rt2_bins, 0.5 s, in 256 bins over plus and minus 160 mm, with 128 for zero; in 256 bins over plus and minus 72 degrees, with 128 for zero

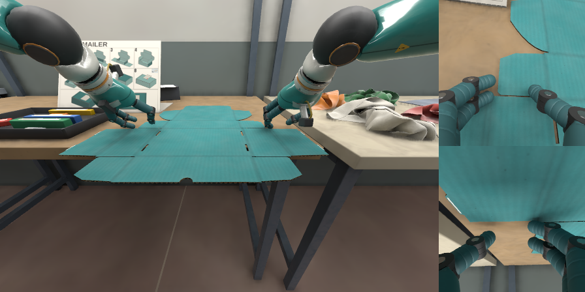R 607 -181 824, 65 0 -76, -1 100 -1, 39, tips 0 -29 145, 12 27 147, -12 28 147. L 606 231 826, 66 -7 -75, -2 -100 8, 41, tips 0 29 146, 12 -28 146, -12 -30 147. Base. Head 0 28. Camera 189 0 963, 88 0 -47, 0 -100 0

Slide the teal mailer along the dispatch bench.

0 141 130 143 132 130 127 168 128 128 128 128 129 128 128 128 128 121 123 150 129 129 128 173 128 128 128 128 128 128 128 130 128 128 128 128 128 128
